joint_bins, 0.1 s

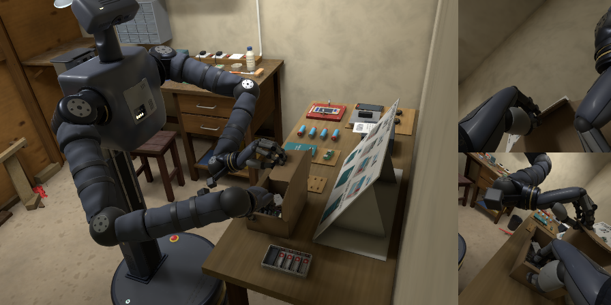R joints 47 36 -44 81 97 -76 -62, 545 -134 63, -3 21 -98, 4 98 21, 6, tips 15 33 124, 21 54 125, 4 54 126, -13 55 122, -27 55 110. L joints 72 9 -113 93 -44 -100 111, 597 -47 193, 98 -3 -21, -21 0 -98, 0, tips 15 -39 125, 22 -53 126, 4 -54 124, -13 -53 122, -27 -52 109. Torso joints 691. Base. Camera 877 -850 780, -40 74 -53, 91 41 -12

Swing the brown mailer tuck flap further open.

128 128 128 128 128 128 128 0 128 128 128 128 128 128 128 128 128 128 128 128 128 128 128 121 127 130 118 115 129 130 0 128 128 128 128 128 128 128 128 128 128 128 128 128 128 128 128 128 128 128
